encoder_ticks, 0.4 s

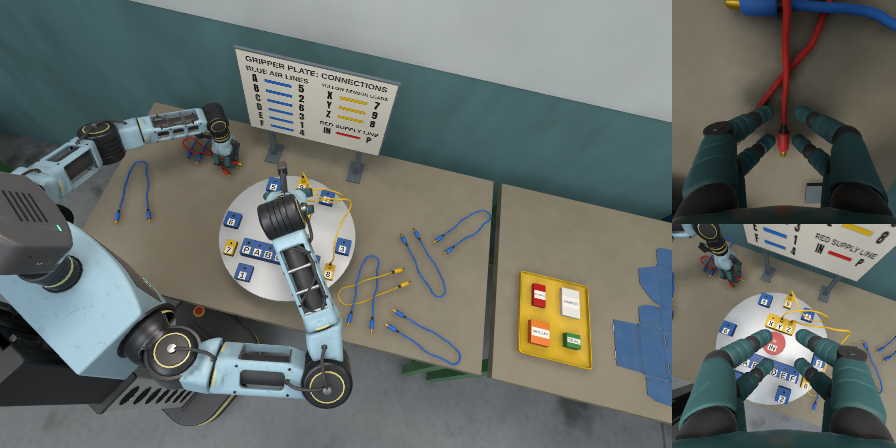R joints 78 61 -45 124 90 -89 105, 459 -168 1164, 45 36 -82, 70 -71 8, 23, tips 19 -20 131, 19 20 131, -19 20 131, -19 -20 131. L joints 62 30 -71 58 67 -80 -129, 578 240 797, 0 0 -100, 91 42 0, 19, tips 18 18 131, 19 -18 131, -19 -18 131, -19 17 131. Torso joints 705. Base. Camera 172 -464 1939, 36 21 -91, 62 -78 7
2933,2744,1532,3457,3075,1038,3237,23,19,-20,131,19,20,131,-19,20,131,-19,-20,131,2749,2384,1236,2706,2810,1140,579,19,18,18,131,19,-18,131,-19,-18,131,-19,17,131,705,0,0,2048

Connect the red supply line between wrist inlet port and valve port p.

2933,2743,1532,3457,3074,1038,3237,23,19,-20,131,19,19,131,-19,20,131,-19,-20,131,2742,2388,1238,2702,2815,1147,565,19,18,18,131,19,-18,131,-19,-18,131,-19,18,131,705,0,0,2048
